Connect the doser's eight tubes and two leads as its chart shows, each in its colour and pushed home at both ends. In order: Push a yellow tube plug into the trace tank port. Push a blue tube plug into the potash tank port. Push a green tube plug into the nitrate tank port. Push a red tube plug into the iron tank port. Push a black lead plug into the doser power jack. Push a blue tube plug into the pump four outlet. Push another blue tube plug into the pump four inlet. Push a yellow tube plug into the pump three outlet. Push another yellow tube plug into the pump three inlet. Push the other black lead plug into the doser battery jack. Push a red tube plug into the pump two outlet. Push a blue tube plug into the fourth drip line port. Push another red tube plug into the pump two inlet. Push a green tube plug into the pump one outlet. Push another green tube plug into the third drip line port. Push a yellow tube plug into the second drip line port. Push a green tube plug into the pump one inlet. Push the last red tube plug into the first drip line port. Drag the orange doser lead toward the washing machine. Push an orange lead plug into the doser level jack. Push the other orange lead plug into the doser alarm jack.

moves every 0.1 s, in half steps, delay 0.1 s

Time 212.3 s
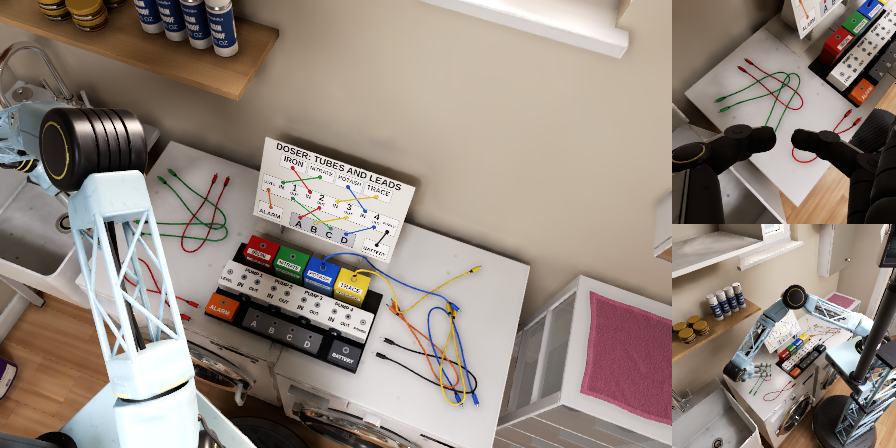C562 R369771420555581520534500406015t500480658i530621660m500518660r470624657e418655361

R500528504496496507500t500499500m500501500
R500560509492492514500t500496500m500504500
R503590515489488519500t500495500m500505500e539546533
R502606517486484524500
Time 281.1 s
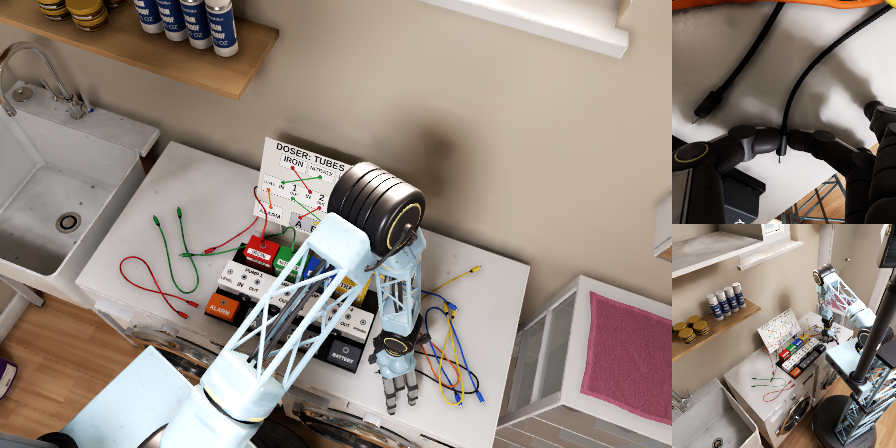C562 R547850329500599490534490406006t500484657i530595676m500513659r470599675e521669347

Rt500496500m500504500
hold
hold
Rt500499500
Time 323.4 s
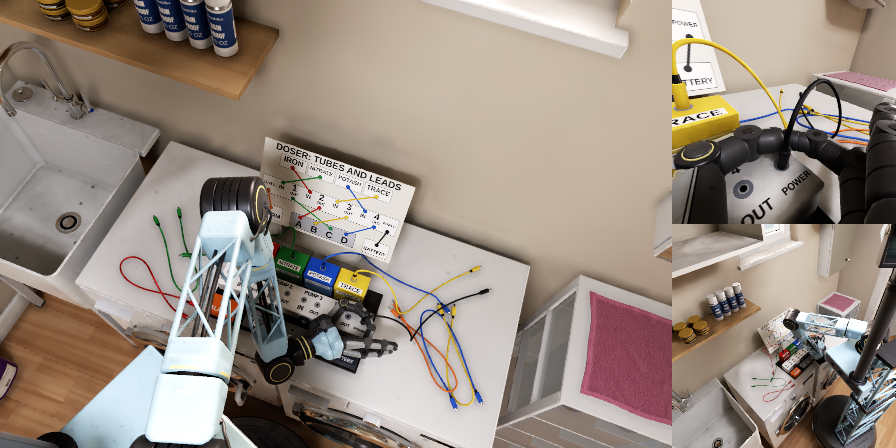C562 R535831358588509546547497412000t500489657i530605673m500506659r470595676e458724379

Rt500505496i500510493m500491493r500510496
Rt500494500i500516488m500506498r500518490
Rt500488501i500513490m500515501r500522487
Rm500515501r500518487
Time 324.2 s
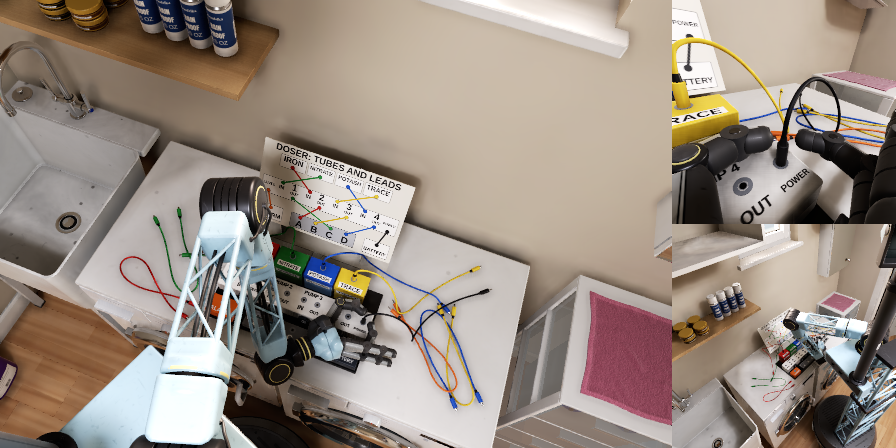C562 R535832358588509546547497412022t500476658i530619662m500522660r470623659e458724379

Rt500501500i500505496m500498500
R495498497
R481494489t500501500m500499500
R465486481
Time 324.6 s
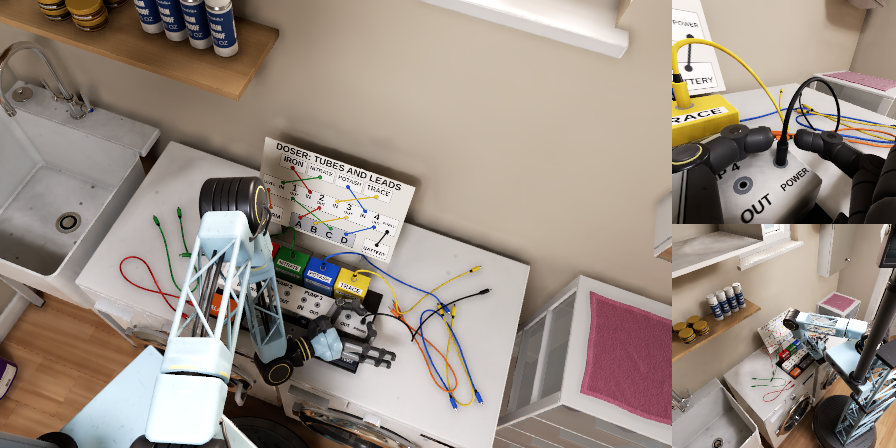C562 R534831357588509546547497412020t500477658i530624658m500520660r470625657e458724379

R455470475e480482503
R453450474e476460505
R456424476499502502500e477430503
R468408480497504505500e475402500
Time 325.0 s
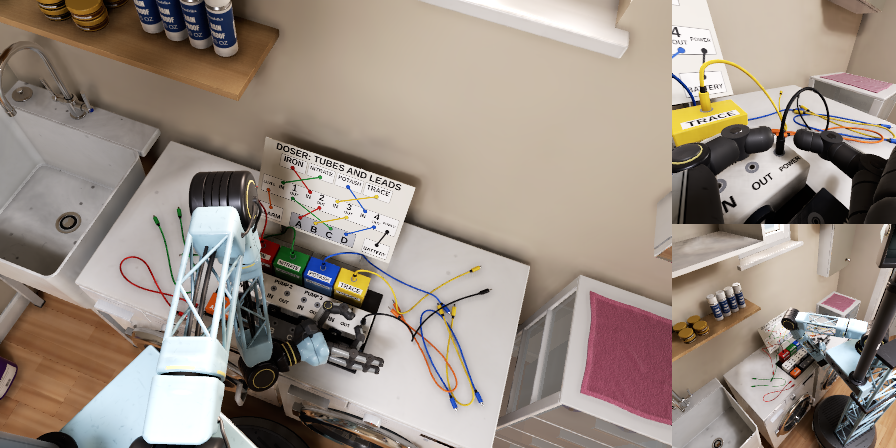C562 R525823352588510546547497412019t500477658i530625657m500520660r470625657e453720380

R499418486494506515500e475380495
R528436490489508524500e468372487
R551454490488510530500t500502500m500498500e490370481
R578484484484512537500t500501500i500499501m500498499r500499501
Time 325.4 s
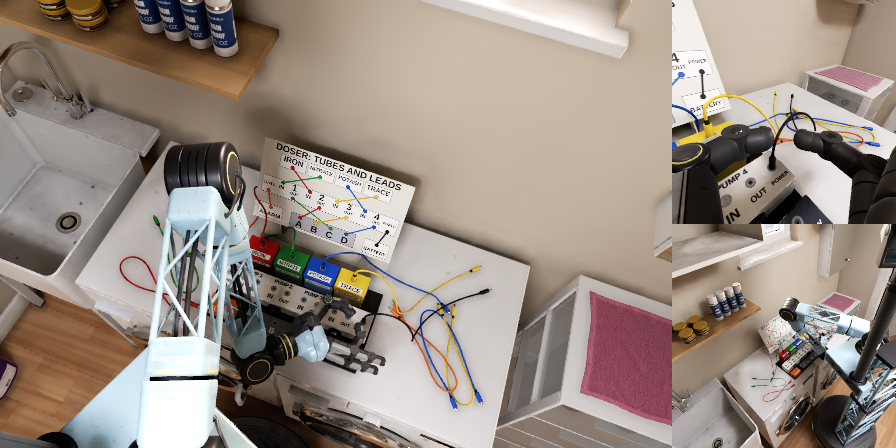C562 R527807349587527541543498410019t500478658i530625657m500520660r470625657e447690378

R603512479484514541500t500499500i500500499m500499500r500500501
R608522478485512540500t500501500i500500499m500499500
R591520480487510536500t500503499i500497502m500495498r500497503
R569514483488508530500t500502500i500501500m500499500r500499500
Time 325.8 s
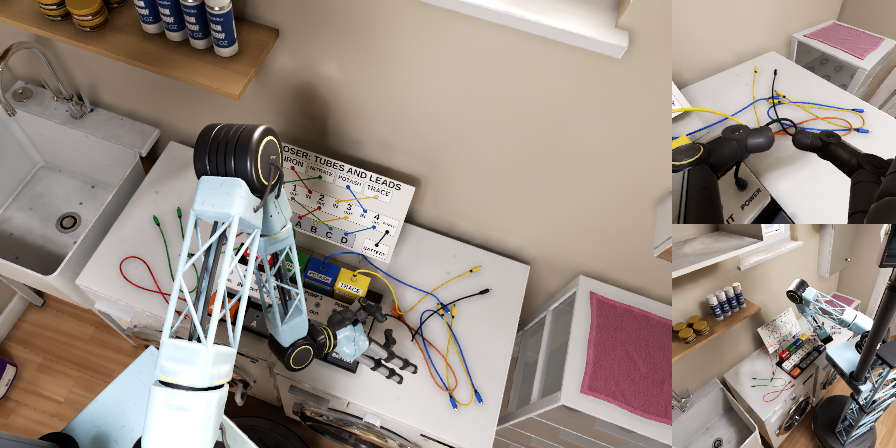C562 R545811345581550531536499407017t500478658i530624657m500518660r470624657e466675373

R550510489493506521500m500501501r500501499
R526504494498502512500r500503497
Rr500505496
R498498499499500502500
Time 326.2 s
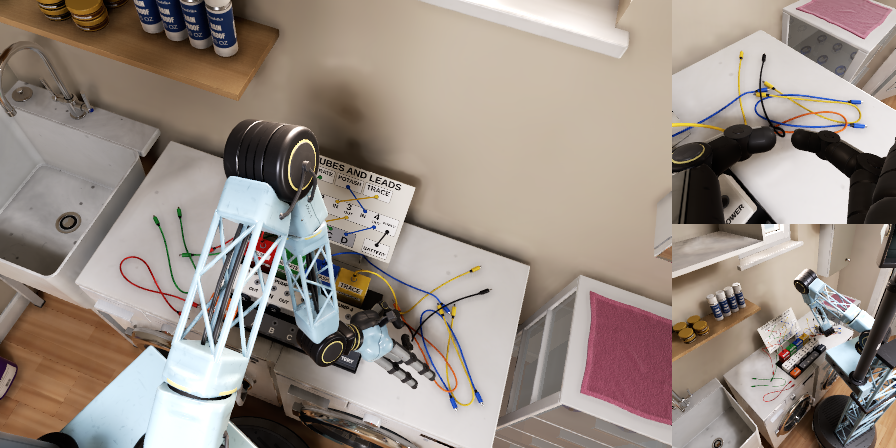C562 R554813343575561527534500406015t500480658i530625657m500518660r470622659e480665366

Rr500502498
hold
R503500499500504500500
R508500498498516503500
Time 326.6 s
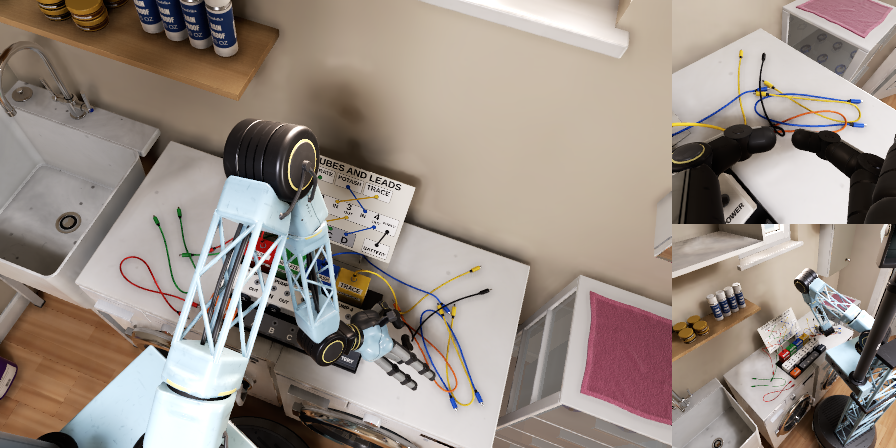C562 R554813343574561526533500406015t500480658i530625657m500518660r470625657e481664365

R516498495497530505500
R522496494498544508500
R523494492497552510500
R523496492499550511500
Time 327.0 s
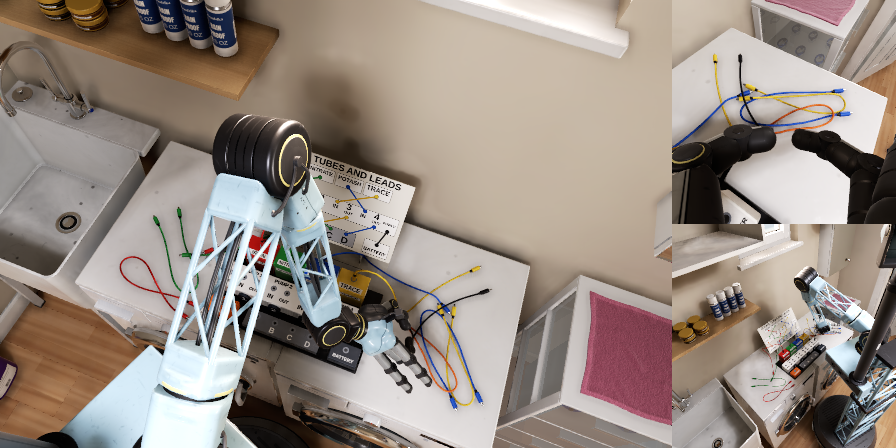C562 R558812341575566503505499400015t500480658i530624657m500518660r470625657e476658364

R520496493500544509500
R520496493500540509500
R513498498499530506500
R509498500500520504500e453522519
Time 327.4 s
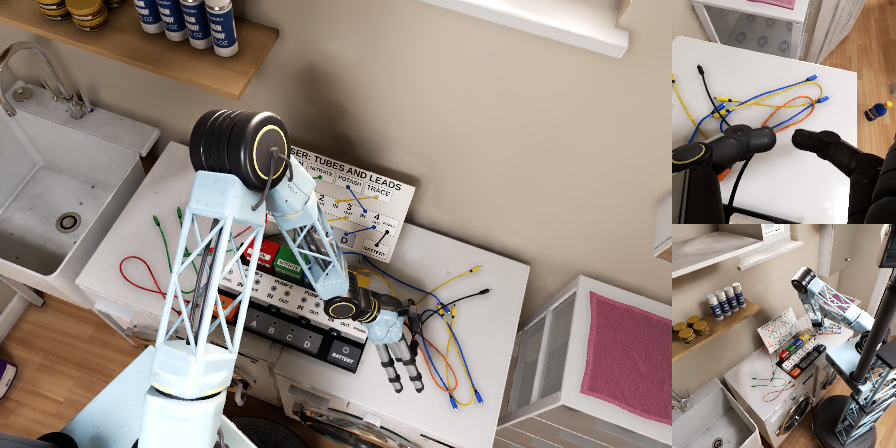C562 R562812339570570484480499402015t500480658i530624657m500518660r470625657e470658365

R508500498499516502500e449530522
R508498498501514503500e444536522
R505498498501514503500e459528516
R506498497501514503500
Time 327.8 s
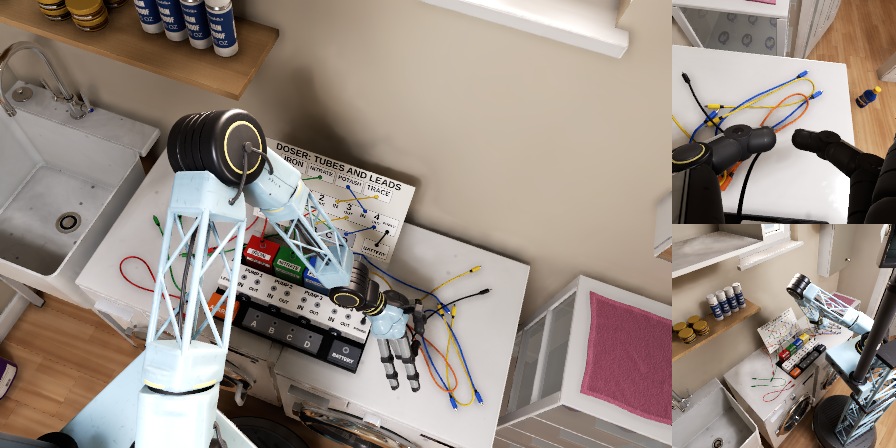C562 R563812339566571477469498405015t500480658i530624657m500518660r470625657e460663369

R509500496501514503500
R511500497501514503500e554474482
R513500493501520503500e584460469
R515502490502528505500e602458461
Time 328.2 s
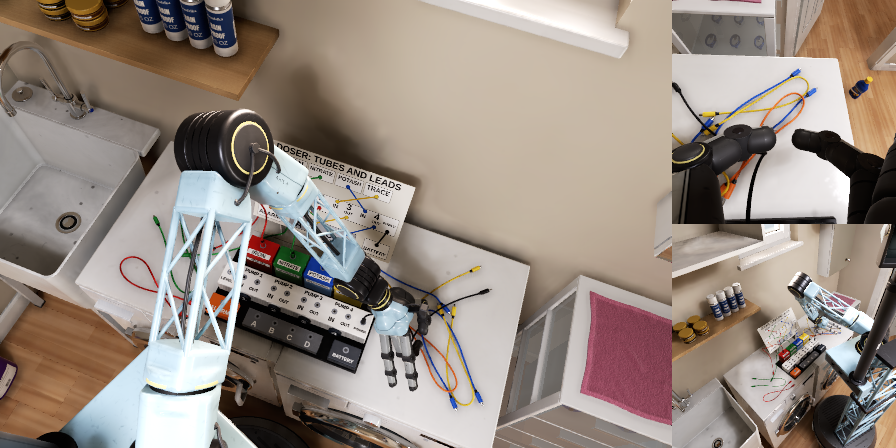C562 R565812338562573471459498409015t500480658i530624657m500518660r470625657e463662368

R517500489502534508500e601464458
R519500490502536508500e592474462
R519498490502540508500e588482462
R522500489507546508500e596486455
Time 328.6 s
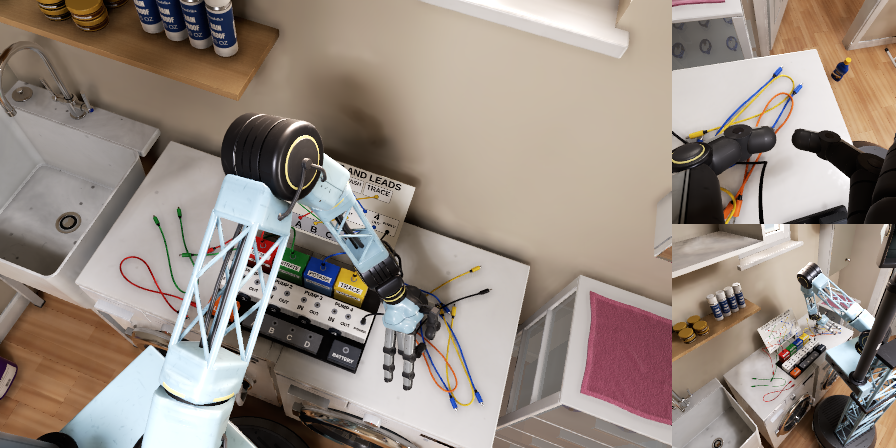C562 R568812336551575458438497421015t500480658i530624657m500518660r470625657e482655361

R528500486509552509500e607490447
R534500484509556509500
R534500484509558509500
R535502483510560508500
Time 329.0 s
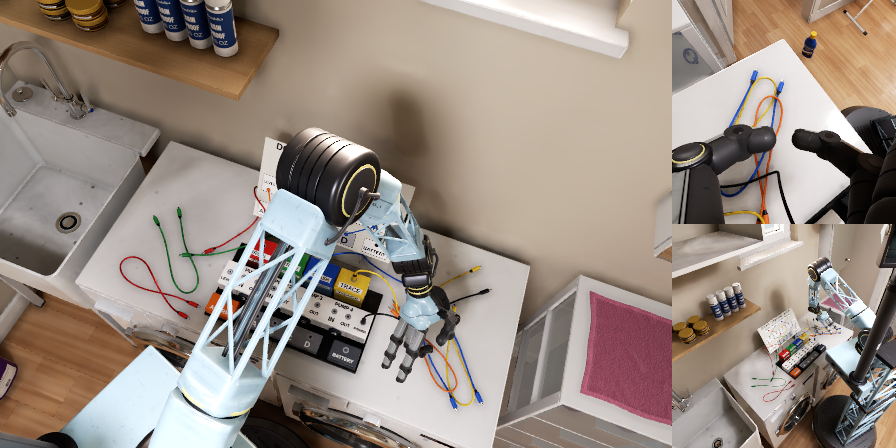C562 R574811334528580447414497450015t500480658i530624657m500518660r470625657e502653351

R536500481512562507500
R536500481513562505500
R536500481512562502500
R535500478513562501500
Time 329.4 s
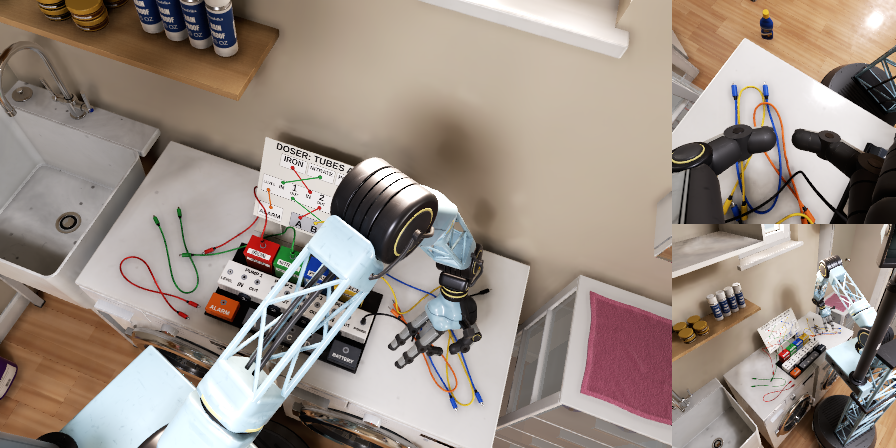C562 R580811330501585448400496491015t500480658i530624657m500518660r470625657e521655339

R535500478513562501500
R536500477513562498500e557512447
R535504478513562498500e549510449
R532506479512562495500
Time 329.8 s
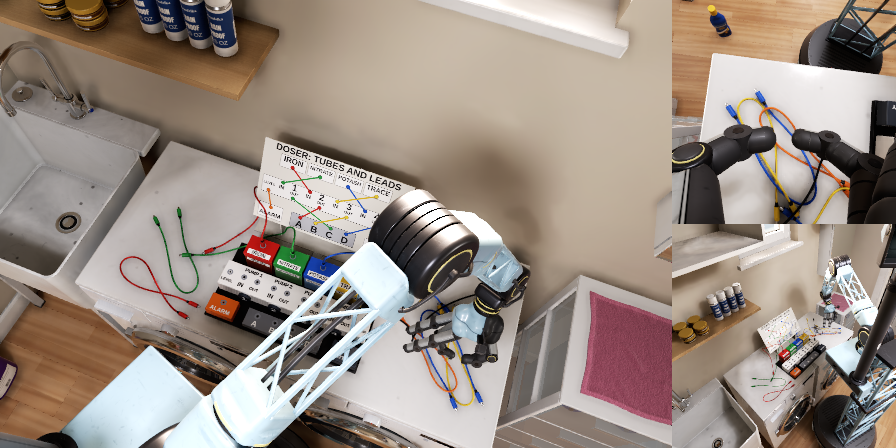C562 R587811327480589460406495535015t500480658i530624657m500518660r470625657e535658328

R531506478512562495500
R531510478510562494500
R528514479509562491500
R525520480509562491500
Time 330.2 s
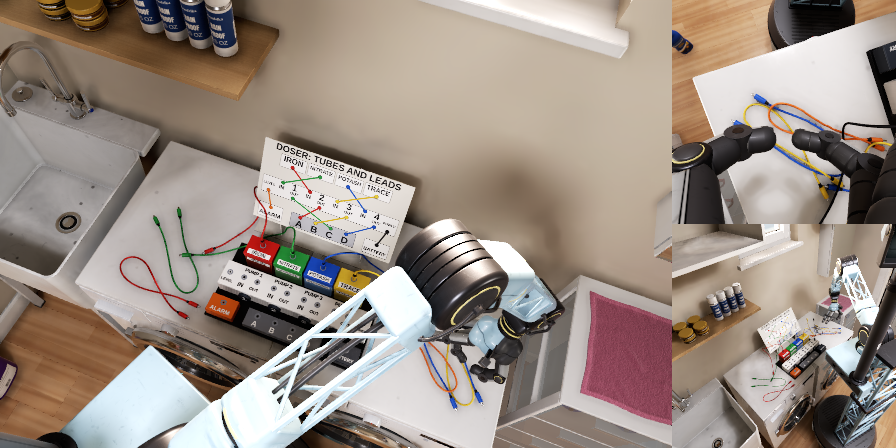C562 R593813323470593478431494572015t500480658i530624657m500518660r470625657e543660317

R521522482509562489500
R519524483509562489500e518500467
R517526486507560488500e513498473
R514530487504560489500
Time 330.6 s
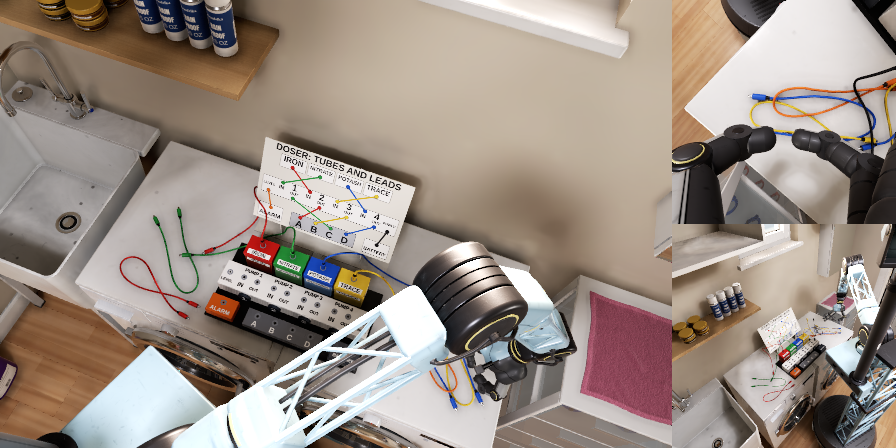C562 R598819320472596500474493596015t500480658i530624657m500518660r470625657e549660308

R512530486502560488500
R510530487501560487500
R508530490501562487500
R509530491499562486500
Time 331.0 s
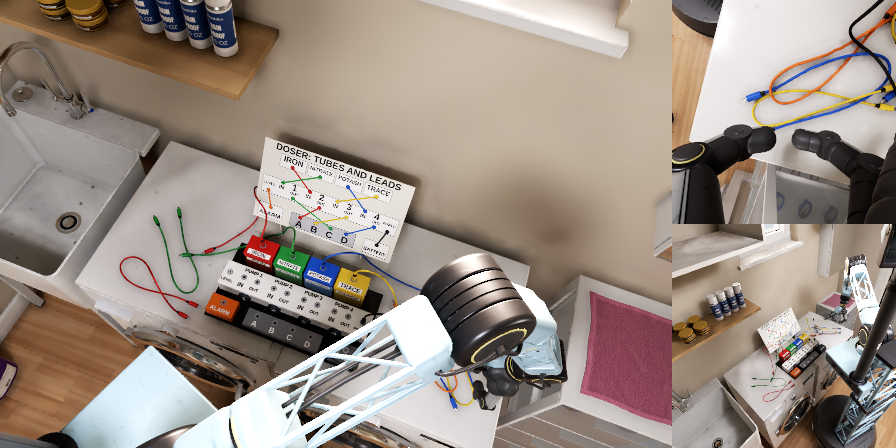C562 R600824318481598509513493599015t500480658i530624657m500518660r470625657e551660305

R510532490497560485500e499502506
R508532493496560486500e496506516
R506532494495560488500e495510522
R506532494492560489500
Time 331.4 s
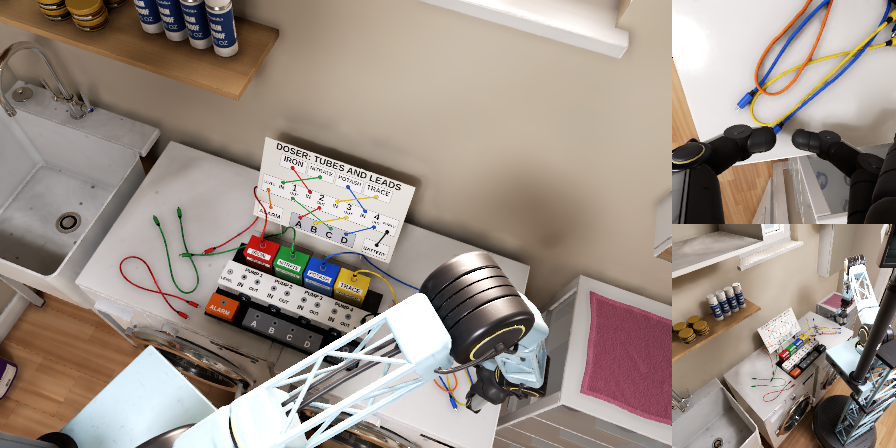C562 R603831317495599513554492584015t500480658i530624657m500518660r470625657e551661306

R506532497492560489500
R504532500491560491500
R503532499490554492500
R502534501490546492500
